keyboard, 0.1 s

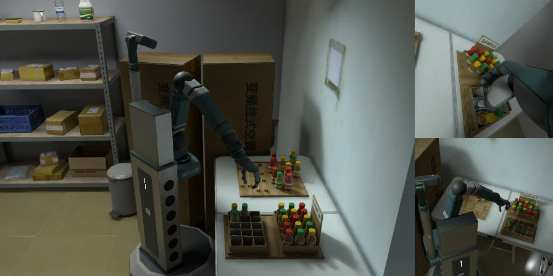R 182 893 1465, 0 100 -1, 73 -1 -68, 38, tips 15 20 124, 21 73 125, 4 73 125. Base. Camera 1063, -1 41 91, 100 2 0

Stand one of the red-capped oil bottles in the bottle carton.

> d12 w19 q3 x1
